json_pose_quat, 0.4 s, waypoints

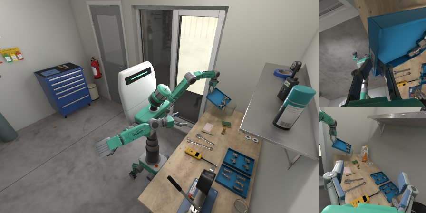R 403 -123 1355, 56 83 -7, 83 -55 6, 116. L 348 673 1182, 2 -16 -99, 99 -12 4, 4. Base. Camera 743 -861 2036, -48 66 -58, 81 59 0
{"right": {"position": [0.403, -0.123, 1.355], "rotation": [0.301, -0.635, -0.363, -0.611], "gripper": 0.116}, "left": {"position": [0.348, 0.673, 1.182], "rotation": [0.069, 0.749, 0.658, -0.046], "gripper": 0.004}, "base": [0.000, 0.000, 0.000]}

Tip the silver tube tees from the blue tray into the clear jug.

{"right": {"position": [0.403, -0.124, 1.356], "rotation": [0.301, -0.635, -0.363, -0.612]}, "left": {"position": [0.372, 0.723, 1.221], "rotation": [-0.025, 0.756, 0.650, 0.074], "gripper": 0.000}}
